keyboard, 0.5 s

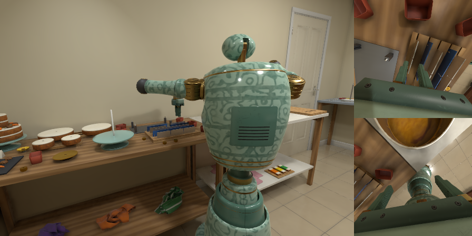R 342 192 1129, 0 100 0, 100 0 -9, 110. L 1 254 1221, 1 100 0, 48 0 -88, 26. Base. Camera 1222, -1 22 97, 100 3 0

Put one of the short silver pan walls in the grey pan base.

L> a2 f20 k1 e2
